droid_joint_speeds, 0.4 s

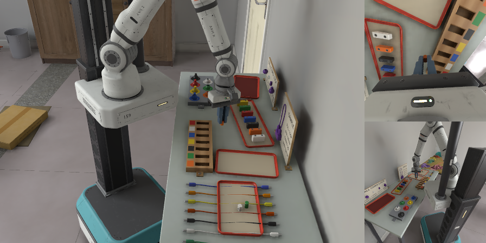R joints -39 29 128 -2 23 55, 375 251 92, 0 -1 -100, -26 -97 1, 9. Torso joints 522. Base. Camera 1222 -523 846, -68 47 -56, 57 82 0

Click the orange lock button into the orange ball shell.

[-0.60, -0.08, 0.18, 0.02, -0.10, 0.89, 1.00, 0.000, 0.000, 0.000, 0.000]
